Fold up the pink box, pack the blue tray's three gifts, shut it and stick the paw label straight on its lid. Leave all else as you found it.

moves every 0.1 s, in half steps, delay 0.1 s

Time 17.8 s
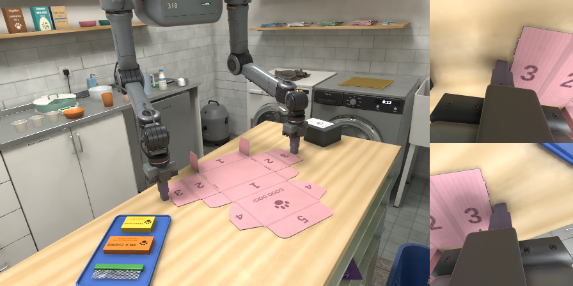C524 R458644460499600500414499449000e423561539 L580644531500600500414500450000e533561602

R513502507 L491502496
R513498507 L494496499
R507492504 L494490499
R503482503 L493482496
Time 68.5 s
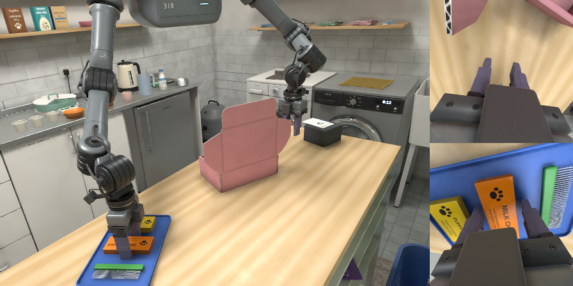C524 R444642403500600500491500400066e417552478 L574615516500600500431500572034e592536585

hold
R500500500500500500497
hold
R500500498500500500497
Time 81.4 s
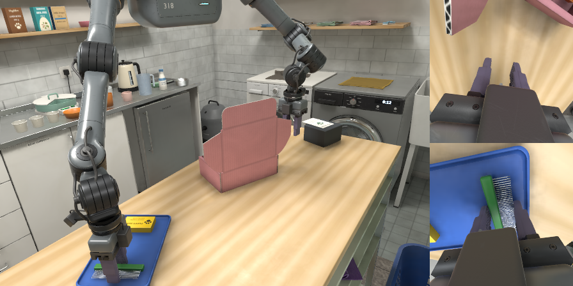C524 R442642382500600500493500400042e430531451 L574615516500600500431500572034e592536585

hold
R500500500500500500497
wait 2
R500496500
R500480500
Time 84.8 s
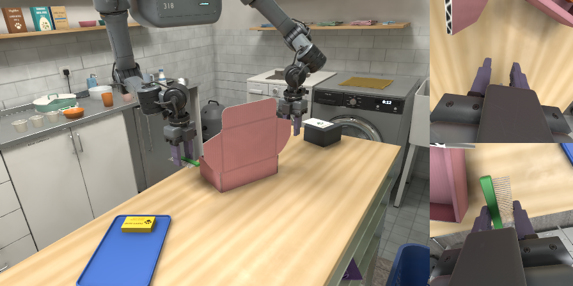C524 R480617474499600500429499429039e422560533 L574615516500600500431500572034e592536585

R596500547500518498500e523506462
R595500549500518498500
R598500548500520498500
R594504547502520500500
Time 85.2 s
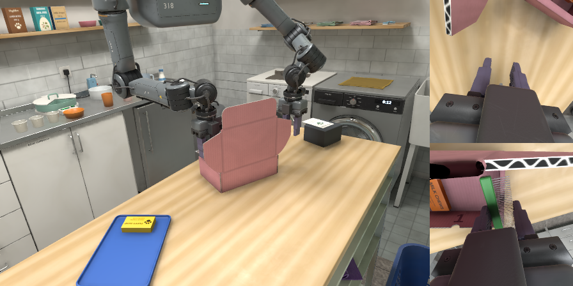C524 R501617484500600500420500440039e427561523 L574615516500600500431500572034e592536585

R590508546502518500500
R574524536500514498500
R550544524500510498500
R522570511
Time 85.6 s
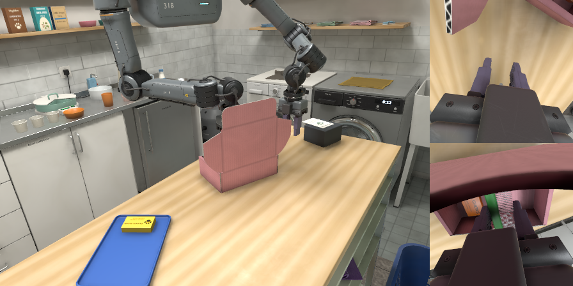C524 R519621493500600500413500451039e436561514 L574615516500600500431500572034e592536585

R509588504
R500580498
R499558496
R499540498
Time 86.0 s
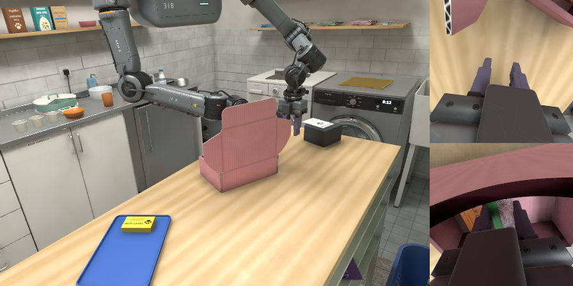C524 R521639494500600500412500452039e437560505 L574615516500600500431500572034e592536585

R499526498
R500512498
hold
R500500500
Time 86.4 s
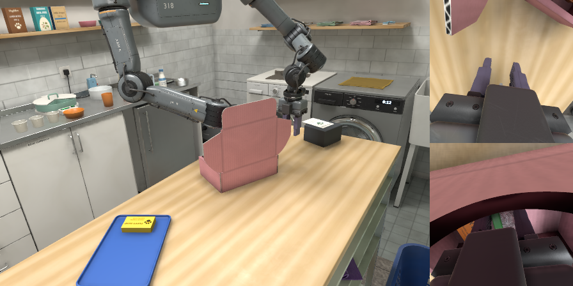C524 R521642493500600500413500452039e438559503 L574615516500600500431500572034e592536585

hold
R500500500498500500508
hold
R500500500
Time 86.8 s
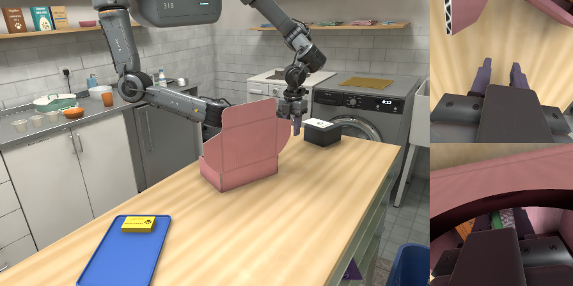C524 R521642493500600500413500451039e437559503 L574615516500600500431500572034e592536585

hold
hold
hold
R500496500
R500476502
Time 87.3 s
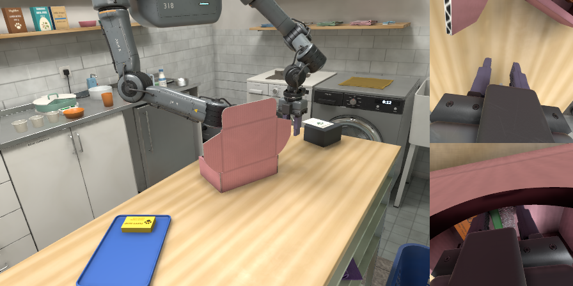C524 R521642493500600500413500451047e437560503 L574615516500600500431500572034e592536585

R500452502
R501426504
R497410503502500500524
R488420497
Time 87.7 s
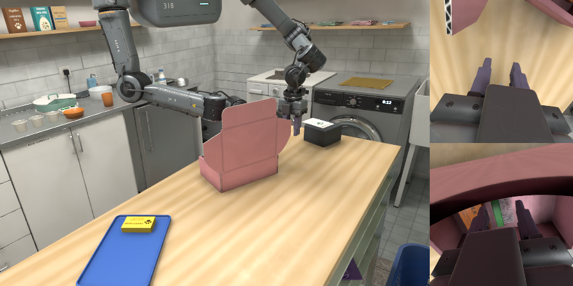C524 R521629494501600500413501451047e435561511 L574615516500600500431500572034e592536585

R474442488500494502500
R451466474500486502500
R430484465500480500500e469502534
R415498458500476500500e463500535
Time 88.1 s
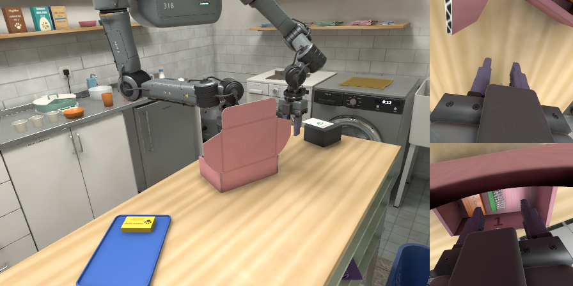C524 R513618490500600500416501446071e430561520 L574615516500600500431500572034e592536585

R410502452500474502500e463500536
R407502451500472502500e469498538
R406502453500472500500e477496538
R406502453500474500500e486494536
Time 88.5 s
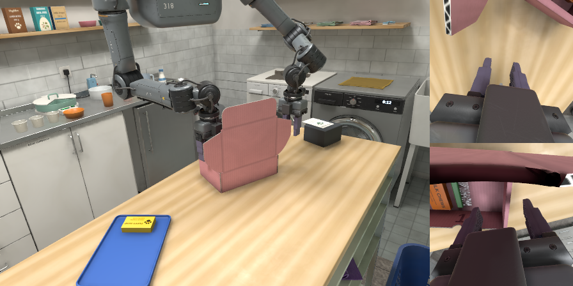C524 R493618480500600500429501429071e424561529 L574615516500600500431500572034e592536585

R409502452500474502500e497494530
R412502445500474502500e510498521
R418504436500474500500e521500507
R426506429500474500500e521502489
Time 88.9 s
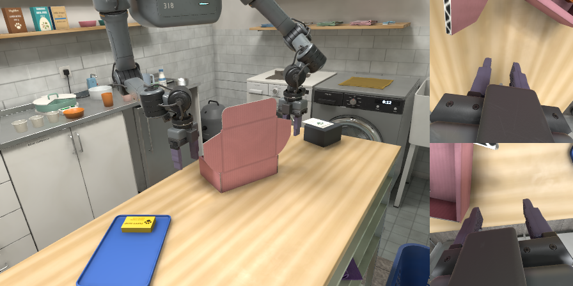C524 R473619469500600500445501417071e426560534 L574615516500600500431500572034e592536585

R432506420500472502500e521506470
R438506416498472501500e518508457
R438506416498474500500e512506447
R436506415500474500500e506504438
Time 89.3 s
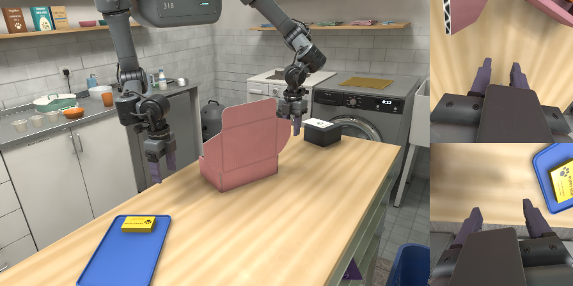C524 R456621449501600500465500406071e430561525 L574615516500600500431500572034e592536585

R438508416500474502500e495504433
R440508416500474502500e485504433
R442506423498474500500e479498431
R453504438498480500500e477496439
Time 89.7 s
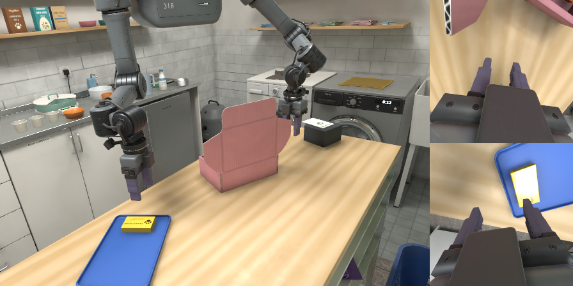C524 R443622431500600500485500401071e428561510 L574615516500600500431500572034e592536585

R464502453500486502500e478494454
R481502475500492500500
hold
hold
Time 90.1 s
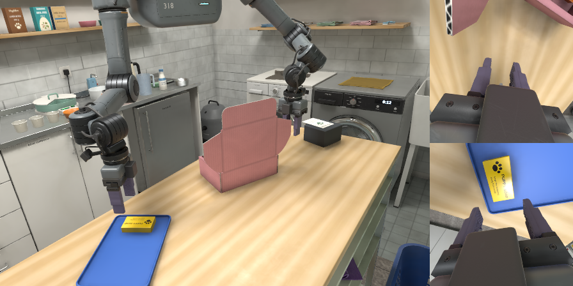C524 R438623425501600500491500400071e426560504 L574615516500600500431500572034e592536585

hold
R517514496500500502497
R532532493
R536550494
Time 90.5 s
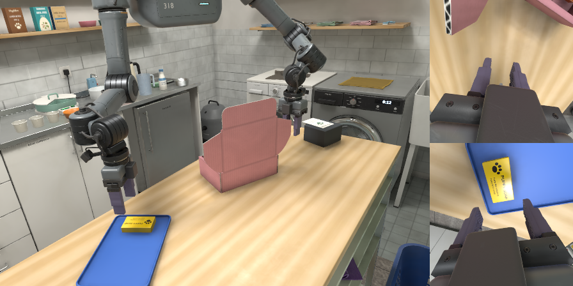C524 R440625424499600500491500400071e421560502 L574615516500600500431500572034e592536585

R533564498
R521560499
R508548500499500498497
R502532500
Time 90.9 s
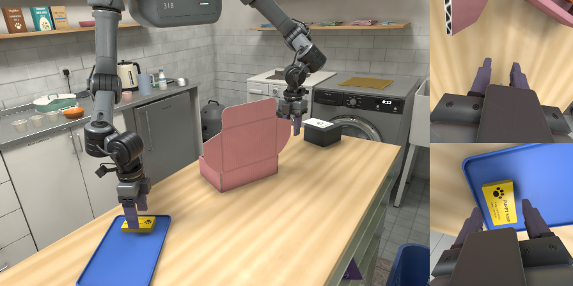C524 R446637423499600500491500400065e412558497 L574615516500600500431500572034e592536585

R500524502500500500497
R500512500
hold
hold
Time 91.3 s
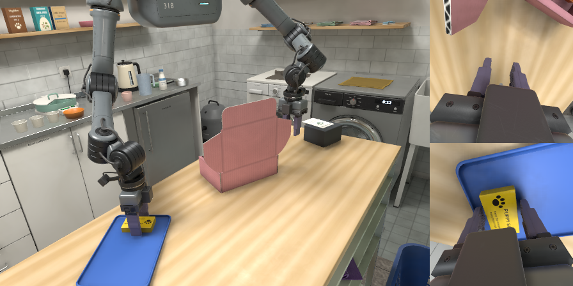C524 R446642423499600500491500400062e411558496 L574615516500600500431500572034e592536585

R500500500500500498497
hold
R500500500500500500497
hold
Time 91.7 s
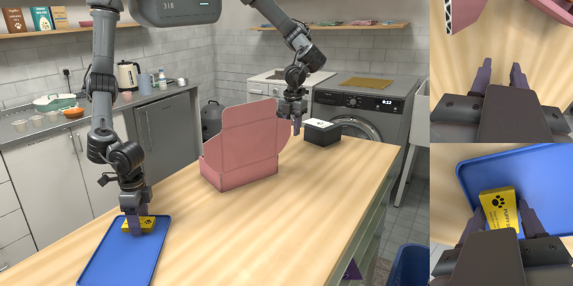C524 R446642423500600500491500400056e411558496 L574615516500600500431500572034e592536585

R500500500500500500497
hold
R500500500500500500497
hold
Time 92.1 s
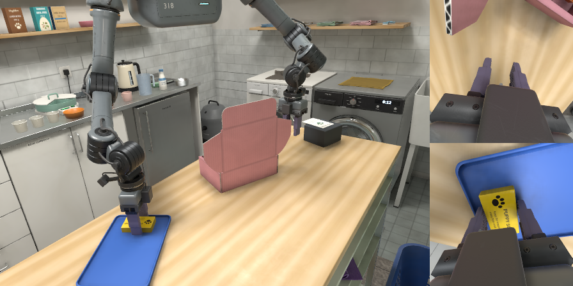C524 R446642423500600500491500400050e411558496 L574615516500600500431500572034e592536585

R500500500500500500497
hold
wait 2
R500488500
R500470500
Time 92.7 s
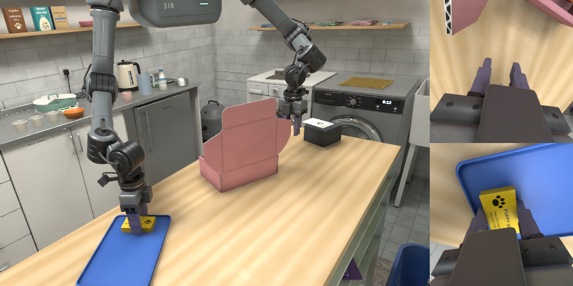C524 R446641423500600500491500400050e412558496 L574615516500600500431500572034e592536585

R502448500
R502426499
R500434498
R498468500
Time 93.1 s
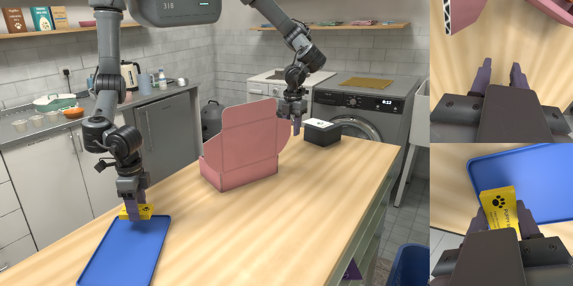C524 R446628423500600500491500400050e420560500 L574615516500600500431500572034e592536585

hold
hold
hold
R508474510500510500500
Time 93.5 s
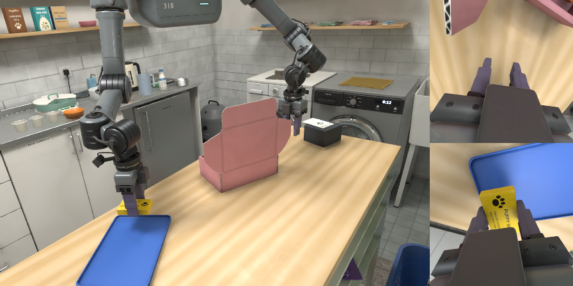C524 R446627423500600500491500400050e421560500 L574615516500600500431500572034e592536585

R514452528500520500500
R530460558500526500500
R538478583500532502500
R541488596500532502500
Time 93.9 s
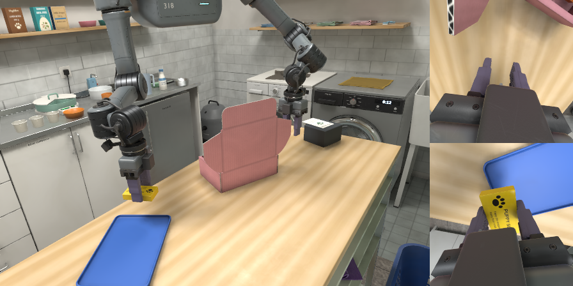C524 R451619435500600500472500404050e433561514 L574615516500600500431500572034e592536585

R545492597500530500500
R548494595500530500500
R549494596502532500500
R554496593502532499500
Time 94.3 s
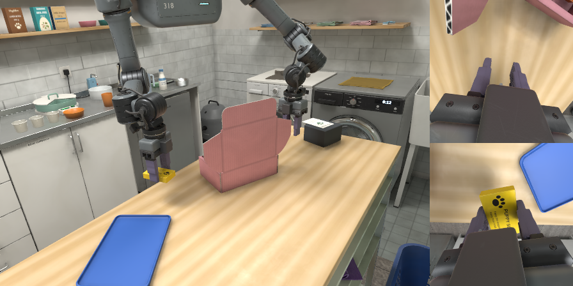C524 R462617456499600500451499413050e429560532 L574615516500600500431500572034e592536585

R564496585500532498500
R576498571500530500500
R587500557500530500500
R595500551500530500500
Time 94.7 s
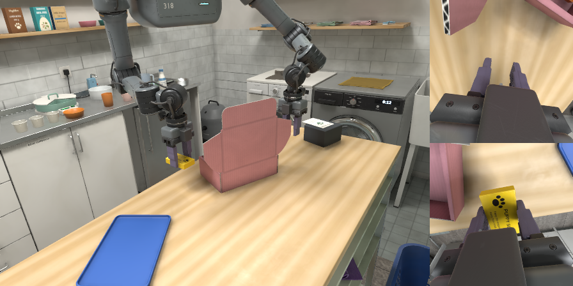C524 R478617472500600500432500427050e420559534 L573615516500600500431500572034e592536585

R596500547500530500500
R596502545500532498500
R594506545500530498500
R578522537500524498500
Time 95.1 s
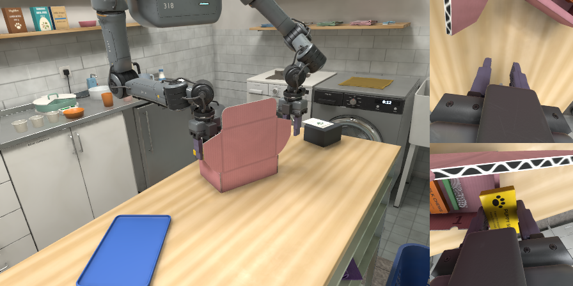C524 R499617483500600500416500445050e422561524 L574615516500600500431500572034e592536585

R554544523500516500500
R528570511500508500500
R512588501
R503582497
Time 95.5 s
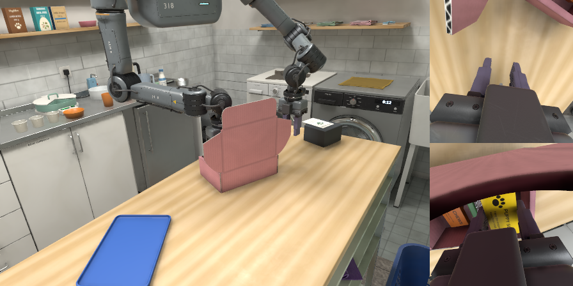C524 R507631487499600500412499452050e424561513 L574615516500600500431500572034e592536585

R499562496500500498500e503498462
R499540498
R497526497
R500512498
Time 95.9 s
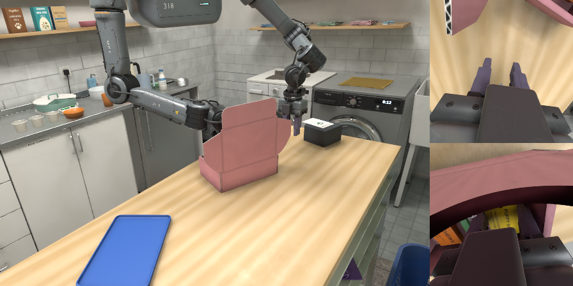C524 R507642486500600500412500452050e425561506 L573615516500600500431500572034e592536585

hold
R500500500
hold
hold
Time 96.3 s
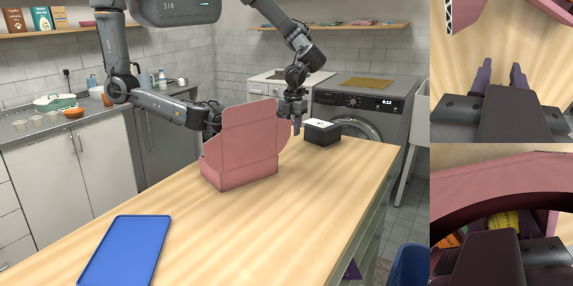C524 R507642486500600500412500452050e425561506 L574615516500600500431500572034e592536585

hold
R502498500
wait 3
R500500500500500500508
hold
hold
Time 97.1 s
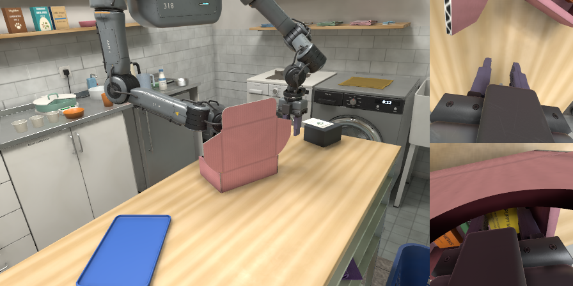C524 R507642486500600500412500452050e425561506 L574615516500600500431500572034e592536585

hold
R500488500
R500466502
R501438504
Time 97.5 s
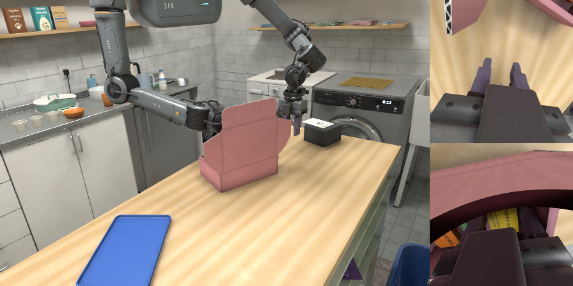C524 R507640486500600500412500452058e424561508 L574615516500600500431500572034e592536585

R500412502
R494412499500498500497
R485430492500492502500
R478454487500484502500
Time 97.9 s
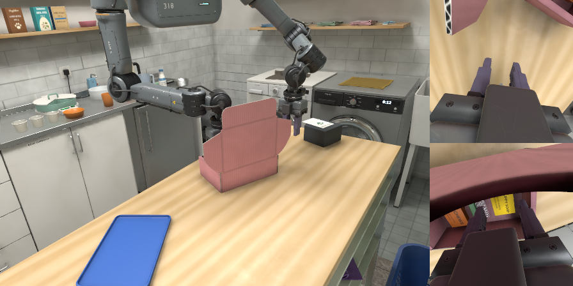C524 R506623486501600500413501451058e425562519 L574615516500600500431500572034e592536585

R477474482500472500500
R474488480500466500500
R471494477500464502497
R469496476500464500500
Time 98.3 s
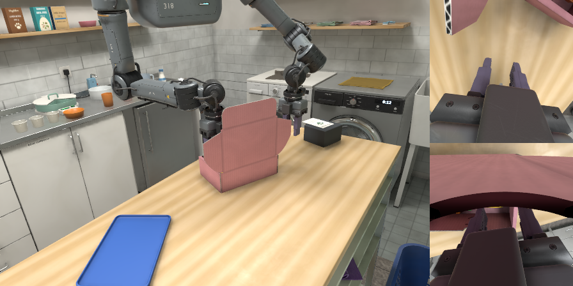C524 R501617482500600500426500433051e425561524 L574615516500600500431500572034e592536585

R469496476500464500497
R467498476500464500500
R469498476500464500497
R469498476500462500500
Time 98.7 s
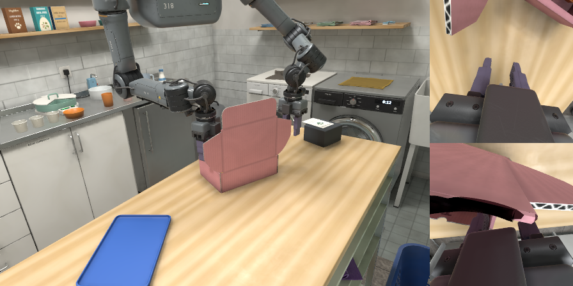C524 R494617477501600500447500415046e426561528 L574615516500600500431500572034e592536585

R467496476500462502497
R467496476500464502500e520496511
R469498476500464500497e522496509
R469498476500464500500
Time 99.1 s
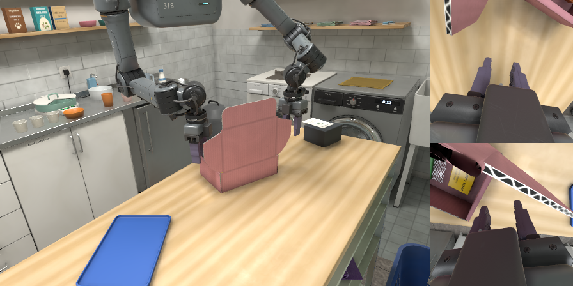C524 R486616471500600500477500403040e430560530 L574615516500600500431500572034e592536585

R467498476500464500497e508500508
R467496476500464500500e506500508
R467496476500464500500e509498504
R469496474500464500500e506498501
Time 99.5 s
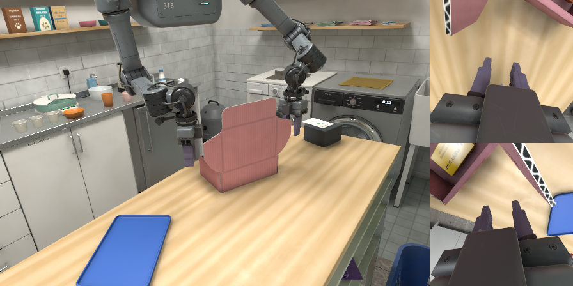C524 R479615466500600500500500400037e432560532 L573615516500600500431500572034e592536585

R469498474500464502500e504500501
R474498481500472502500e502502500
R488498491500486500500
hold
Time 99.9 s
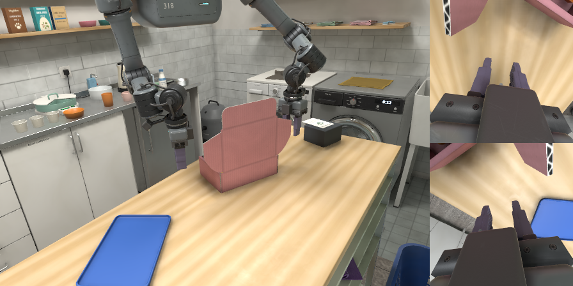C524 R473615462500600500523500403037e433560533 L573615516500600500431500572034e592536585

hold
hold
R500496500 L500496500
R500484500e498484500 L500484500e500484500
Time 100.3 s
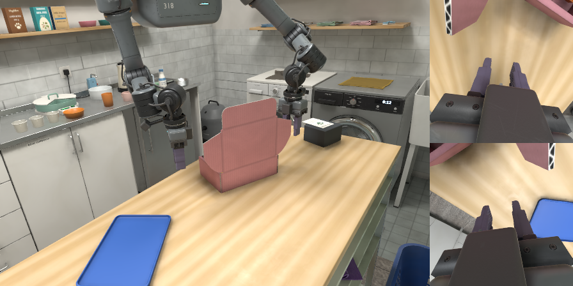C524 R473614462500600500524500403037e433560533 L573615516500600500431500572034e592536585

R502468500e496466499 L500466500e500466500
R500454500e501456502 L500454498e500456500
R500450500e509456506 L500450500e504454499
R500454500e505458503 L500454500e504456499
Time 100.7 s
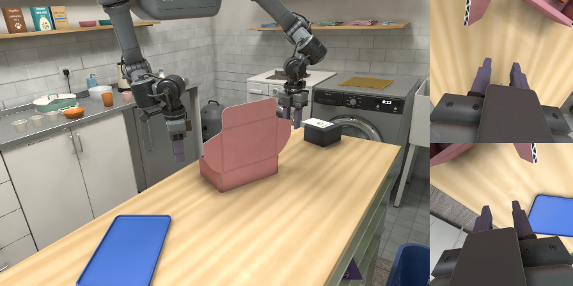C524 R473605462500600500524500403037e434551533 L573606516500600500431500572034e593527585

R500458500e502460500 L500458500e502458499
R498460500e500460500 L500460500e500460500
R500466500e493460496 L500466500e496464501
R500478500e484468490 L500478500e493472503
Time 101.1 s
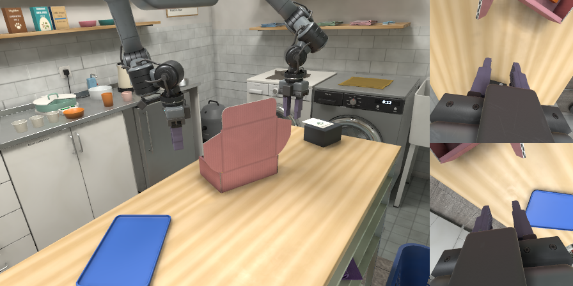C524 R473596462500600500524500403037e434542533 L574597516500600500431500572034e593518585

Re489486493
R500500500 L500500500
hold
hold
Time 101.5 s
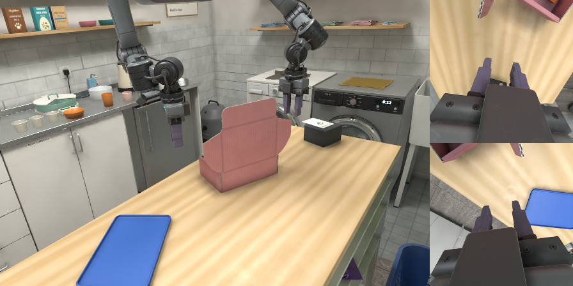C524 R473596462500600500524500403037e432540532 L574596516500600500431500572034e592517585

hold
hold
Re487500501
hold
Re483500502
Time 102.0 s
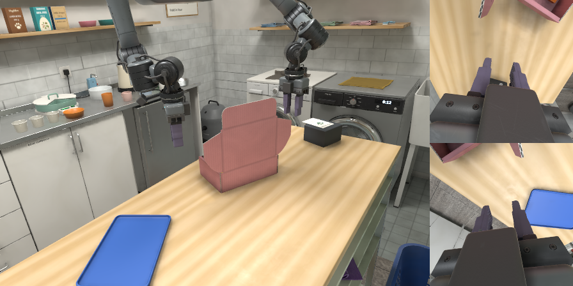C524 R473596462500600500524500403037e431540533 L574596516500600500431500572034e592516585

hold
hold
hold
B499501500
B491503499
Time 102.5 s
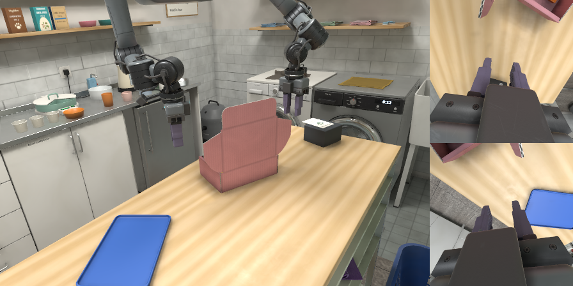C524 R473595462500600500524500403037e429540533 L574596516500600500431500572034e592516585

B478507498
B464511497
B453514496
B447516495
